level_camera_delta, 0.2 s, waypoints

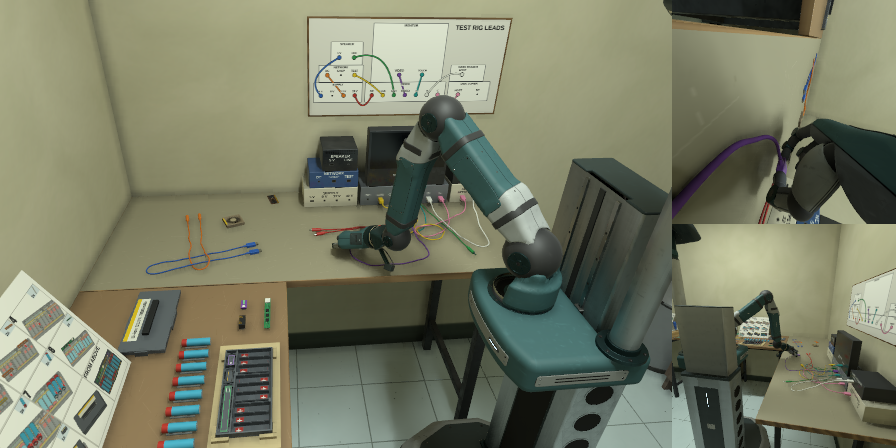R 56 795 1230, -2 56 83, -100 -3 -1, 6, tips 18 31 107, 23 61 108, 6 44 65. Base. Camera 1633, 1 51 86, 100 -2 0

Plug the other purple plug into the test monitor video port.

R485471514499501500494t501507497i497492496m500501498 B500500500
